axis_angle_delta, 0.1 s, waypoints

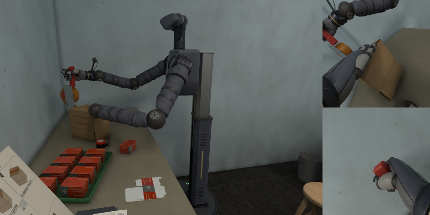R 747 55 1198, 50 87 -5, 86 -48 19, 0, tips 20 60 108, 20 40 77, 4 27 76, -8 24 75, -19 26 75. L 533 131 924, 12 -48 -87, -18 85 -50, 29, tips 56 -104 74, 27 -143 97, 5 -153 102, -17 -146 97, -40 -124 84. Base. Camera 254 1364 1320, -7 -97 -25, -100 7 1

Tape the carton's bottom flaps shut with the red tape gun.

right position: 0.0 0.2 0.0; rotation: 0.20 0.97 -0.09 3.4; gripper: 0.1; thumb: 0.1 1.7 -1.3; index: 0.0 -0.4 -0.6; middle: 0.0 -0.1 -0.8; ring: 0.0 0.1 -0.3; little: 0.1 -0.2 -0.2
left position: -0.1 0.2 -0.7; rotation: 0.90 0.43 0.04 1.9; gripper: 1.4; thumb: 0.0 0.0 0.0; index: -0.1 0.7 0.7; middle: -0.1 0.5 0.6; ring: 0.0 0.3 0.3; little: 0.1 0.1 0.1
base: 0.0 0.0 0.0
